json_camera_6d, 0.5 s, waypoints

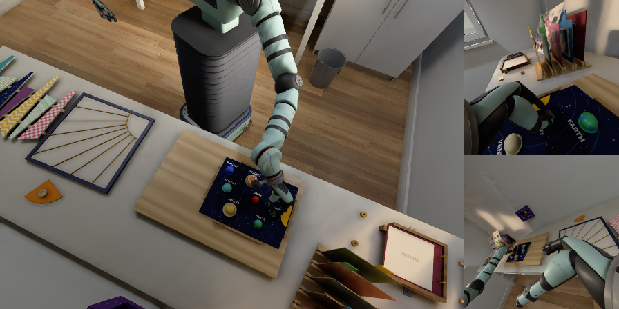R -354 -474 731, 91 38 16, -35 92 -16, 81, tips 13 -10 103, 18 89 104, 3 90 105. L 143 187 762, -25 80 55, -93 -36 10, 4, tips 13 -26 104, 13 -48 105, 6 -38 53. Base. Camera 807, 7 -43 -90
{"right": {"position": [-0.354, -0.474, 0.731], "rotation": [0.206, -0.086, -0.975, -0.353, 0.923, -0.156], "gripper": 0.081, "thumb": [0.013, -0.010, 0.103], "index": [0.018, 0.089, 0.104], "middle": [0.003, 0.090, 0.105]}, "left": {"position": [0.143, 0.187, 0.762], "rotation": [-0.279, 0.487, -0.828, -0.928, -0.359, 0.102], "gripper": 0.004, "thumb": [0.013, -0.026, 0.104], "index": [0.013, -0.048, 0.105], "middle": [0.006, -0.038, 0.053]}, "base": [0.000, 0.000, 0.000]}

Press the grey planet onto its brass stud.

{"right": {"position": [-0.355, -0.474, 0.731], "rotation": [0.205, -0.086, -0.975, -0.353, 0.923, -0.156], "gripper": 0.081, "thumb": [0.013, -0.010, 0.103], "index": [0.018, 0.089, 0.104], "middle": [0.003, 0.090, 0.105]}, "left": {"position": [0.141, 0.191, 0.771], "rotation": [-0.279, 0.488, -0.827, -0.928, -0.359, 0.101], "gripper": 0.000, "thumb": [0.019, -0.065, 0.080], "index": [0.022, -0.010, 0.078], "middle": [0.006, -0.037, 0.052]}, "base": [0.000, 0.000, 0.000]}
